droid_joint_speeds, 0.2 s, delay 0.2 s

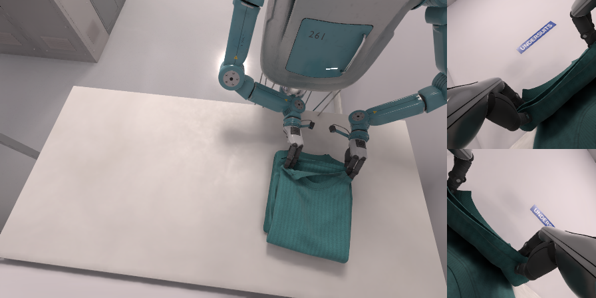R joints 30 14 -94 86 -63 -88 108, 427 -28 113, 80 -4 -60, 60 -3 80, 1, tips 8 34 124, 21 47 124, 1 53 128. L joints 35 44 -97 99 -70 -73 125, 443 175 116, 80 -11 -60, -59 8 -80, 0, tips 17 -34 124, 22 -48 125, 8 -50 126. Torso joints 425. Base. Camera 725 -241 860, -39 -5 -92, -15 99 1

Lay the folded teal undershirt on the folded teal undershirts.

[-0.02, -0.02, -0.01, -0.05, -0.03, -0.01, 0.04, 1.00, 0.000, 0.000, 0.000, 0.000, 0.000, 0.000, 0.000, 0.000, 0.000, -0.02, 0.00, -0.01, -0.02, -0.02, -0.01, 0.02, 1.00, 0.000, 0.000, 0.000, 0.000, 0.000, 0.000, 0.000, 0.000, 0.000, 0.000, 0.000, 0.000, 0.00]
